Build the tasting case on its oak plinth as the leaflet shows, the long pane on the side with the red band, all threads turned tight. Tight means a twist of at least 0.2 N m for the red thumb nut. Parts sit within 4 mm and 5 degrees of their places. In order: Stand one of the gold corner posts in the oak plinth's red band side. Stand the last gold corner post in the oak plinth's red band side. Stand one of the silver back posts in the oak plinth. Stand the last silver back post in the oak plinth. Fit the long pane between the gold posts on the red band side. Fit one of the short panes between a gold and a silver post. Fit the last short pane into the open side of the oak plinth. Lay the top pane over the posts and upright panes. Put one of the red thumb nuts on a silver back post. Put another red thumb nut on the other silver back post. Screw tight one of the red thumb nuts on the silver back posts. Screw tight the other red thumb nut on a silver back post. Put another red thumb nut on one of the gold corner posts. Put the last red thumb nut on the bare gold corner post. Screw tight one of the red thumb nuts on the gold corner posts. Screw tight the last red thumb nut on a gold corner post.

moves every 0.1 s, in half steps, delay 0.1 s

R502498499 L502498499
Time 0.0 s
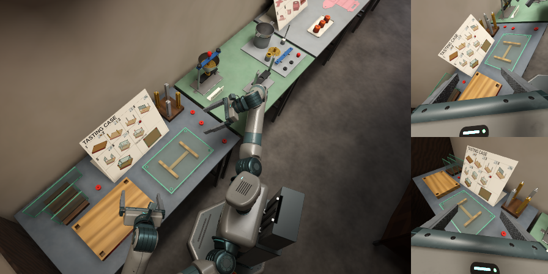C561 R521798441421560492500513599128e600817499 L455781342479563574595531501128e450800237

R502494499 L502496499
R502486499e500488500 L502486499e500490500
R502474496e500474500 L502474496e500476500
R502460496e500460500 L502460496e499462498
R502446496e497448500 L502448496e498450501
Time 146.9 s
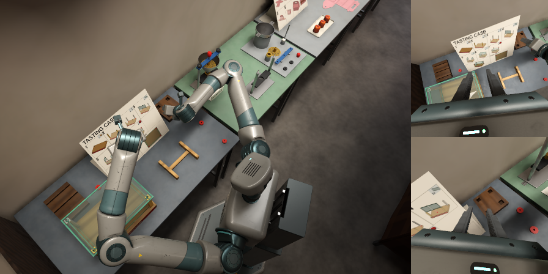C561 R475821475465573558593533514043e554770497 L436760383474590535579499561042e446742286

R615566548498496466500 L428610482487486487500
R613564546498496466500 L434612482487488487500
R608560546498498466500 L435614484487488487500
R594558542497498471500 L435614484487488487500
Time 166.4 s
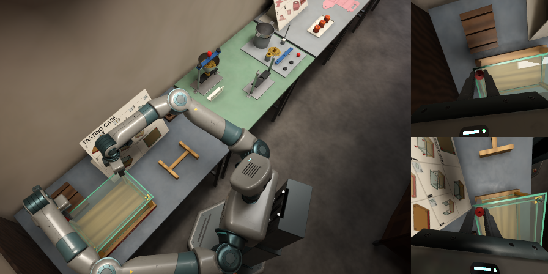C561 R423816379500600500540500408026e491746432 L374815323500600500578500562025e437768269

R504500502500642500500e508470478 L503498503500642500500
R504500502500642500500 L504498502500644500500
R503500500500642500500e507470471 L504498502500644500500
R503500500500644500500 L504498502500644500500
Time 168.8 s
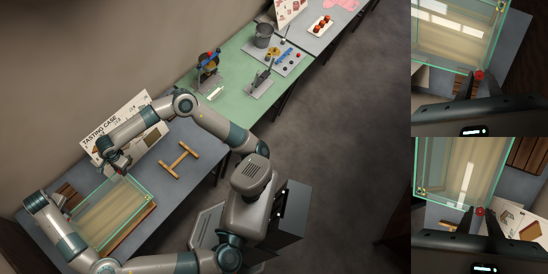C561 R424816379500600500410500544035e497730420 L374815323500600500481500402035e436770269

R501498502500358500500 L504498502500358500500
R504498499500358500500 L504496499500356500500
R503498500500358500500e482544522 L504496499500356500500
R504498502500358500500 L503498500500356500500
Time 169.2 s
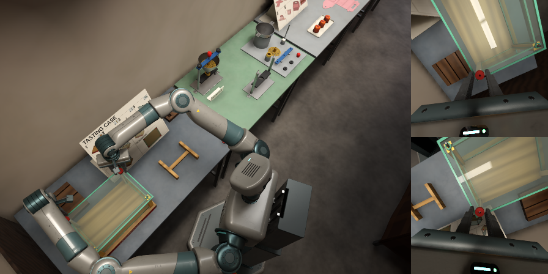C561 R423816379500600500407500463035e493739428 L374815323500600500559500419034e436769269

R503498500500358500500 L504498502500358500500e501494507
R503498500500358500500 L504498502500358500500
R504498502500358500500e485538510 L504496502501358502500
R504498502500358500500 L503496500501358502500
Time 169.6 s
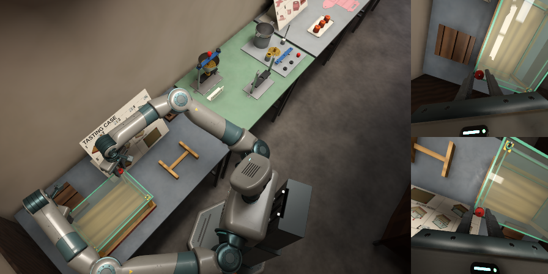C561 R423816379500600500465500407035e491745432 L374815323500600500599500490034e437768269

R503498503500358500500e487532506 L503498500500356500500
R503498500500356500500 L503498500500356500500
R503498500500356500500e487530503 L504498502500356500500
R503500500500358500500 L504498502500358500500
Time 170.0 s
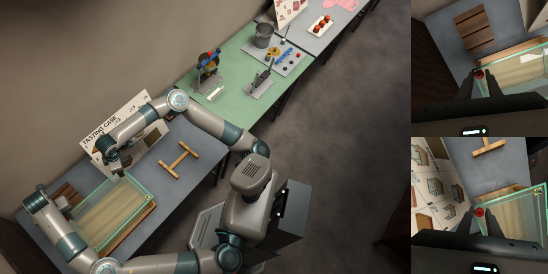C561 R423815379500600500546500411035e489750434 L374815323500600500574500567034e437768269

R503498500500362500500e493516498 L504496502500362500500
R504498502500366500500 L504496502500366500500
R504498502501366502500 L504496502500366500500
R504498502500362500500e491526502 L504498502500362500500
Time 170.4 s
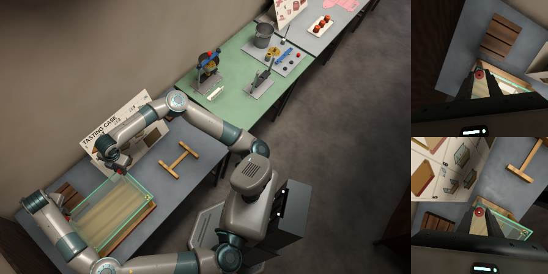C561 R423816379500600500596500472035e488753434 L374815323500600500502500600034e437767269

R501498502500358500500 L503498500500358500500
R501498502500358500500e492524499 L503498500500358500500
R503500500500358500500 L503498500500358500500
R504498502500358500500e493522501 L503498500500358500500
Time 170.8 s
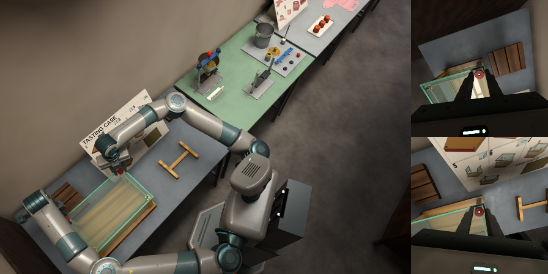C561 R423816379500600500586500551035e487757435 L374815323500600501428500570034e437767268

R504498502500356500500 L504498502500356500500
R504498502500360500500 L504498502500360500500
R503500500500394500500e496516498 L504498502500394500500
R503502500500444500465 L504498502500444500466e499492514
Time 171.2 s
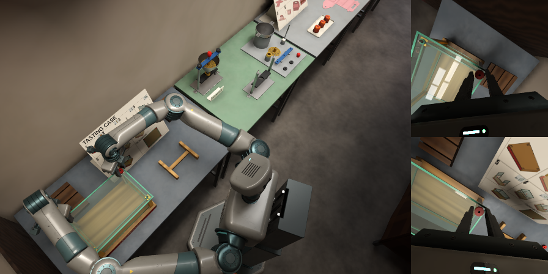C561 R423816379500600500520500598035e486761436 L374815323500600500400500494034e437766268

R503500500500516500500 L504498502500516500500
R503500500498578501500 L503498500500578500500
R504498502498620501500e502492499 L504498499500620500500
R503498503498638501500 L503498500500638500500
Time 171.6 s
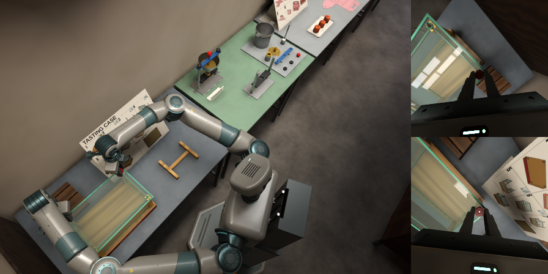C561 R423816379500600500512500599026e486761436 L374815323500600500401500486025e438765268

R503498503500642500500e503482495 L504498502498642501500
R501498502500642500500 L504498502498642501500
R503498500500642500500e504478492 L504498502498642501500
R504498502501644502500 L503498500500642500500
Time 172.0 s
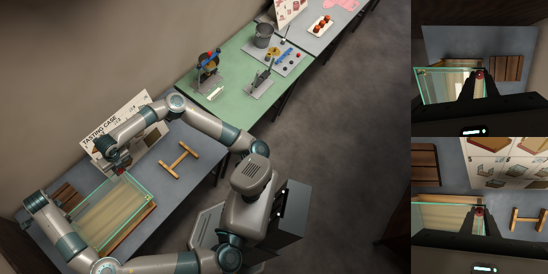C561 R423816379500600500580500560026e487758436 L374815323500600500422500562025e437766268

R504498502501644502500e505476491 L503496500500644500500
R503498503501644502500 L503496500500644500500
R503498503500642500500e505476488 L504496502500644500500
R503498503500642500500 L504496502500642500500
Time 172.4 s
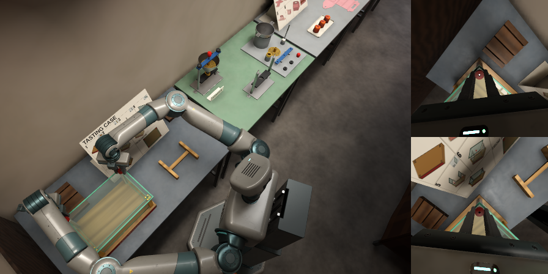C561 R423816379500600500598500480026e488754435 L374815323500600500494500600025e437767269

R504498502500642500500e506474485 L504496502500642500500
R504498502500644500500 L504496502500644500500
R504498502500644500500e506470482 L504496502500644500500
R504498502502644499500 L504496502500644500500
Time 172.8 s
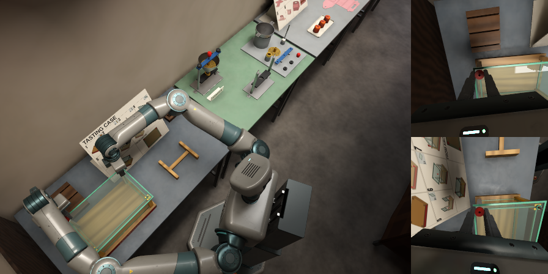C561 R423816379500600500551500414026e490749434 L374816323500600500570500572025e437768269

R504498502502642499500 L504496502500642500500
R504498502502642499500e505474478 L504496502500642500500
R504498502501642502500 L504496502502642499500
R504498502501644502500e507468474 L504496502502644499500
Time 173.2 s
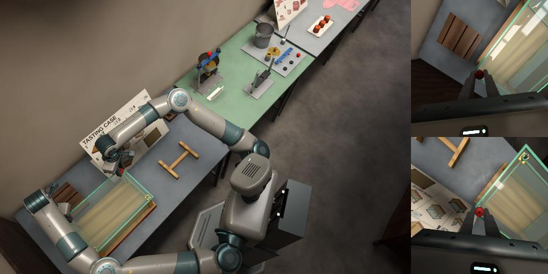C561 R423816379500600500470500404026e492744431 L374816323500600500600500496025e437768269

R504498502500644500500 L504496502502644499500
R504498502500644500500e506470469 L504496502500644500500
R504498502500642500500 L504496502500642500500
R504498502502642499500e508468462 L504496502500642500500
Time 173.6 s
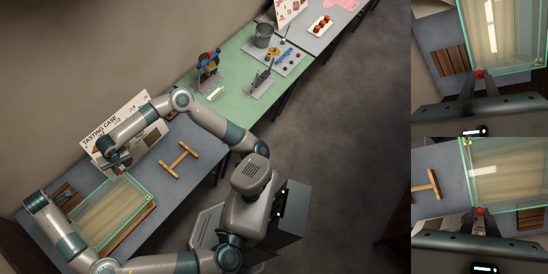C561 R423816379500600500409500459026e494738428 L374816323500600500564500423025e437769269

R504498502500642500500 L504496502500644500500
R504498502500640500500e507470458 L504496502500640500500
R504498502500606500500 L504496502500606500500
R504498502500560500500 L504496502500560500500
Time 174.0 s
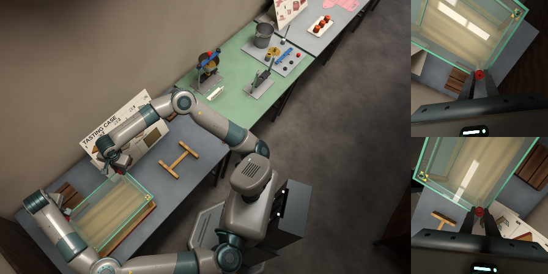C561 R423816379500600500408500539026e496731422 L374816323500600500486500401025e436770269

hold
hold
hold
R504498502500454500510 L506496501500454500510
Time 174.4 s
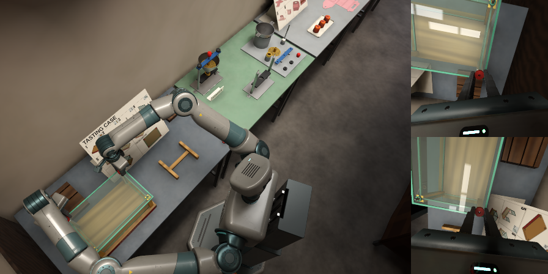C561 R423816379500600500421500562026e497729420 L374816323500600500461500408025e436770269

R504498502502408499509e482532520 L506496501500408500508
R504498502502370499500 L504496502500370500500
R501498502500360500500e480542527 L504498502500360500500
R501498502500358500500 L503498500500358500500
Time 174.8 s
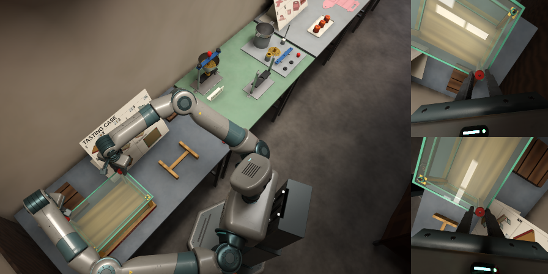C561 R424816379500600500403500525035e495732423 L374815323500600500500500400033e436769269

R501498502500358500500e483542524 L503498500501358502500
R503498500500358500500 L503496500501356502500
R504498502500358500500e482540520 L504498502500356500500
R504498502500358500500 L504498502500356500500
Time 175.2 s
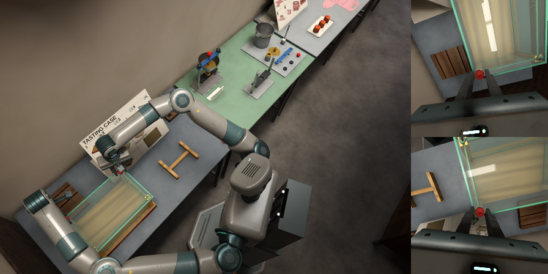C561 R423816379500600500416500445035e493739428 L374815323500600500574500433033e437769269

R503498500500356500500e483540514 L504498502500358500500e500494510
R503498500500356500500 L503498500500358500500
R503498500502358499500e484538508 L503496500500358500500
R503498500500358500500 L503496500501356502500
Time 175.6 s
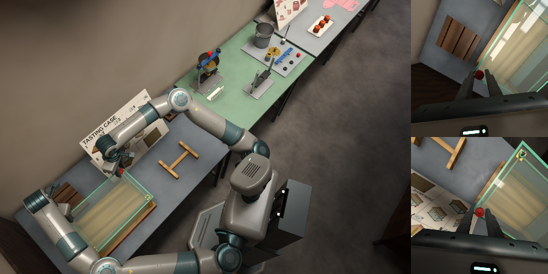C561 R423816379500600500485500401035e491745432 L374816323500600500599500511033e437768269

R504498502500358500500e487532506 L504496502501356502500
R504500502500356500500 L506498501500356500500
R503498500500356500500e488530502 L504498502500358500500
R501498502500358500500 L504496502500358500500
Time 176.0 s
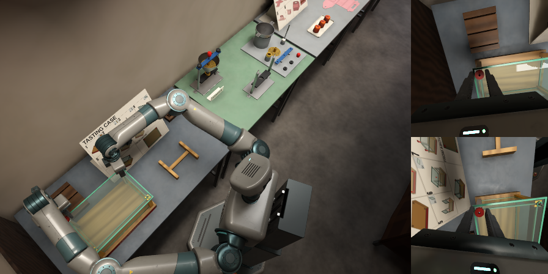C561 R423816379500600500563500422035e490750434 L374815323500600500558500581033e437768268

R501498502500358500500 L501498502500358500500
R504498502500358500500e488530502 L503498500500358500500
R504500502501358502500 L503498500500356500500
R504498502500358500500e493522501 L504496502500356500500
